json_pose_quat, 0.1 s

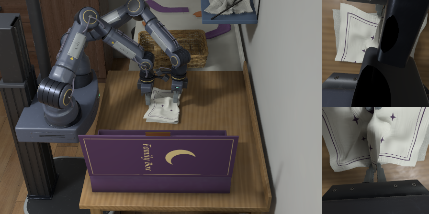R 410 52 16, 0 1 -100, -6 -100 -1, 8. L 537 36 42, -9 0 -100, 5 100 -1, 3. Base. Camera 594 -1746 1382, -6 79 -61, 100 5 -2
{"right": {"position": [0.410, 0.052, 0.016], "rotation": [0.004, -1.000, 0.028, 0.001], "gripper": 0.008}, "left": {"position": [0.537, 0.036, 0.042], "rotation": [0.047, -0.025, -0.999, 0.002], "gripper": 0.003}, "base": [0.000, 0.000, 0.000]}

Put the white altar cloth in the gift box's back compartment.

{"right": {"position": [0.410, 0.052, 0.019], "gripper": 0.006}}
